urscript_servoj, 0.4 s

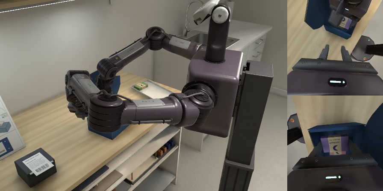R joints 105 5 -118 73 -68 21 79, 542 -14 81, 0 0 -100, 99 -17 0, 84. L joints 107 48 -107 95 -58 25 63, 550 134 171, 9 -48 -87, -99 -16 -1, 40. Torso joints 736. Base. Camera -35 983 850, 31 -81 -49, -93 -36 1
servoj([1.8247, 0.0796, -2.0599, 1.2749, -1.1920, 0.3732, 1.3728]) # right
rq_move(61) # right
servoj([1.8696, 0.8318, -1.8715, 1.6578, -1.0098, 0.4393, 1.1077]) # left
rq_move(162) # left
set_torso([0.736])
set_base([0.000, 0.000, 0.0000])

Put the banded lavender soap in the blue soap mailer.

servoj([1.7130, 0.0543, -2.0970, 1.2135, -1.1277, 0.3077, 1.3599]) # right
rq_move(26) # right
servoj([1.8701, 0.8339, -1.8710, 1.6611, -1.0099, 0.4383, 1.1085]) # left
